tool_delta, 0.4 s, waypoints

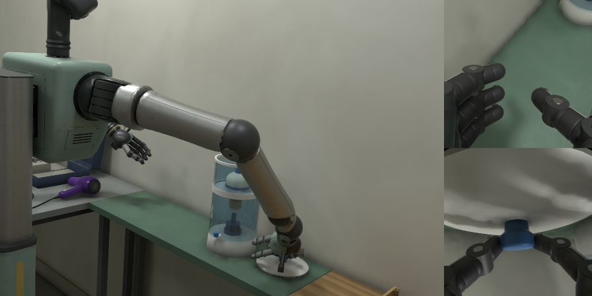R 258 660 1449, 11 69 72, -99 0 14, 25, tips 0 -22 144, 23 95 135, 0 20 146, -23 95 135. L -274 502 1894, 78 60 -18, -22 0 -98, 25, tips 0 22 145, 23 -21 147, 0 -21 146, -23 -21 146. Camera 1506, 2 22 97, 100 -9 0

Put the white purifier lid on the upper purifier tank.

R495499496500500500485t500512496i500493505m500482493r500489507 L500500500500500500501t500500500i500500500m500500500r500499500
